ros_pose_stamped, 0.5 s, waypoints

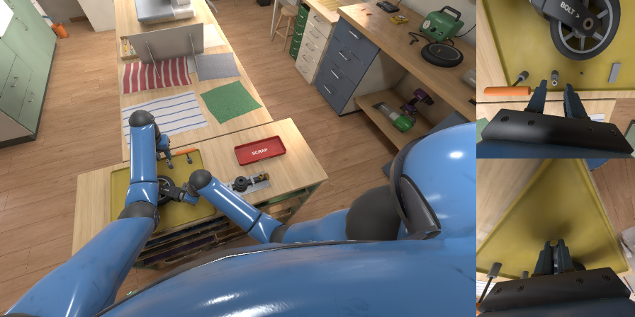R 436 83 36, 19 32 -93, -86 51 0, 13. L 617 143 112, 0 0 -100, 20 98 0, 35. Base. Camera 96 -21 840, 49 -16 -86, -31 -95 0
right_pose: {position: {x: 0.4364, y: 0.0825, z: 0.0365}, orientation: {x: -0.486, y: 0.853, z: 0.093, w: 0.167}}
right_gripper: {position: 0.0128}
left_pose: {position: {x: 0.6167, y: 0.1428, z: 0.1121}, orientation: {x: 0.102, y: 0.995, z: -0.001, w: 0.001}}
left_gripper: {position: 0.0345}
base: {forward: 0.0000, left: 0.0000, turn_left: 0.000}

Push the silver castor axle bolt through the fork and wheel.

right_pose: {position: {x: 0.4361, y: 0.0827, z: 0.0368}, orientation: {x: -0.486, y: 0.853, z: 0.093, w: 0.168}}
right_gripper: {position: 0.0000}
left_pose: {position: {x: 0.6209, y: 0.1408, z: 0.1125}, orientation: {x: 0.058, y: 0.998, z: -0.001, w: 0.001}}
base: {forward: 0.0001, left: -0.0001, turn_left: 0.000}
